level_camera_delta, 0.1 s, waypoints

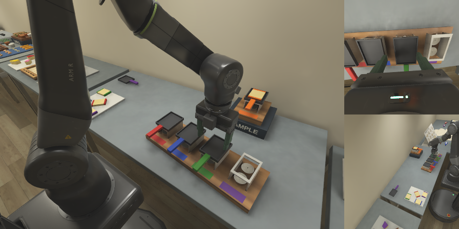R 107 404 373, 0 100 0, 75 0 -66, 82. Base. Camera 512, -3 62 78, 100 5 0

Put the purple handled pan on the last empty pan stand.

R452492571500480500503 B500500500
